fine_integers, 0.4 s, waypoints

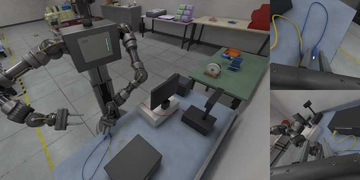R 464 -269 307, 31 90 -30, 78 -43 -46, 36. L 457 -182 42, 40 -55 -73, -81 -59 0, 23. Base. Camera 986 -193 871, -65 36 -67, 52 85 -6
46351,-26897,30700,-18622,-7161,-9407,3562,45687,-18168,4195,23633,-11957,9301,2300,0,0,0

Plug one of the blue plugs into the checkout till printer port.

46356,-26896,30698,-18620,-7162,-9408,3562,45971,-18583,2010,23683,-11881,9347,2300,8,0,-6
